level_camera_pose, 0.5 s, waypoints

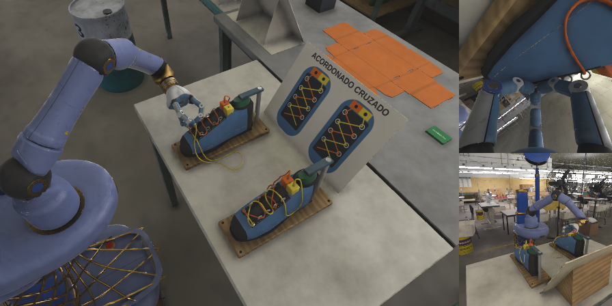R -114 750 695, 54 32 -78, 41 -91 -9, 1, tips 0 -10 132, 9 6 132, -4 2 132. Base. Camera 856, 0 79 61, 100 0 0
R471687424554532422541409491001t500500500i500500500m500500500 B500500500

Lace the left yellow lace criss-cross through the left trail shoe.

R471687425554532422541409491000t500504498i495497496m505497496
